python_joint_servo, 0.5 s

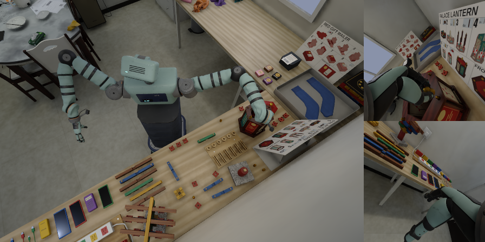R joints 48 146 -74 136 -63 13 171, 313 -457 956, 0 0 -100, 100 0 0, 81, tips 13 -10 103, 18 89 104, 3 90 105. L joints 90 120 -90 88 120 -128 161, 274 709 1021, -2 2 -100, 66 -75 -3, 8, tips 13 -28 104, 18 -50 105, 4 -47 106. Torso joints 194. Base. Camera 778 235 2052, -44 -4 -90, 0 100 -4
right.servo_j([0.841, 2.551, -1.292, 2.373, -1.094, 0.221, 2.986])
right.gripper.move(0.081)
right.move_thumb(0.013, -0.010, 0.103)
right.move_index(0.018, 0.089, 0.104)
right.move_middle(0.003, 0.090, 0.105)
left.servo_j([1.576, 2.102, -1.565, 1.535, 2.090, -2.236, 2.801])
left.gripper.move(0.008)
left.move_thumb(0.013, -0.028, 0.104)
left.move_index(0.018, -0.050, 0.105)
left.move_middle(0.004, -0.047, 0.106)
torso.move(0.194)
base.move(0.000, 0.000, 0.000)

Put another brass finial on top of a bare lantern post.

right.servo_j([0.837, 2.556, -1.285, 2.379, -1.094, 0.220, 2.992])
left.servo_j([1.576, 2.101, -1.569, 1.529, 2.085, -2.228, 2.791])
left.gripper.move(0.000)
left.move_thumb(0.012, -0.032, 0.103)
left.move_index(0.018, -0.048, 0.104)
left.move_middle(0.004, -0.044, 0.104)
base.move(0.000, -0.001, 0.000)
